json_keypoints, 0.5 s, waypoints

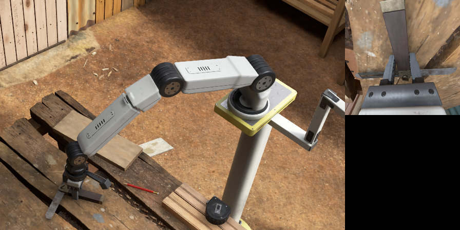R 639 -231 16, 0 0 -100, 88 48 0, 26. Camera 1347 588 1519, -57 -40 -72, -66 74 11
{"arm": {"points": [639.4, -231.5, 136.0, 618.7, -242.2, 16.0, 659.4, -219.9, 15.9]}}

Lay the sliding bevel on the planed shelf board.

{"arm": {"points": [639.4, -231.8, 152.1, 623.0, -240.2, 32.1, 655.2, -222.6, 32.1]}}
